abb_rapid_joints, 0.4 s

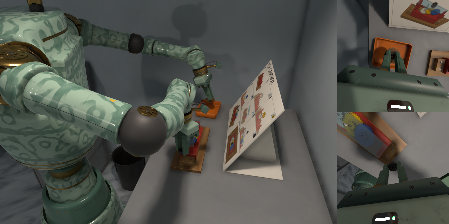R joints 82 34 -96 103 102 -95 -111, 447 -131 92, 0 0 -100, 52 -85 0, 23. L joints 71 33 -73 64 -131 72 -21, 647 239 81, 32 -17 -93, -51 -86 -1, 12. Torso joints 320. Base. Camera 349 -767 623, 8 86 -51, 99 -12 -6
T_ROB_R: MoveAbsJ [81.9,33.6,-95.5,103.3,102.4,-95.3,-110.8], vmax, fine, tool0;
T_ROB_R: g_MoveTo 23.0;
T_ROB_L: MoveAbsJ [71.2,33.1,-72.7,64.3,-131.0,72.0,-21.3], vmax, fine, tool0;
T_ROB_L: g_MoveTo 12.4;
Set_torso [320.3];
Set_base [0.0,0.0,0.0];

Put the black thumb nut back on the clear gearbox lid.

T_ROB_R: MoveAbsJ [85.2,18.1,-93.1,87.4,109.2,-99.8,-118.0], vmax, fine, tool0;
T_ROB_R: g_MoveTo 0.0;
T_ROB_L: g_MoveTo 0.0;
Set_base [0.1,-0.1,0.0];
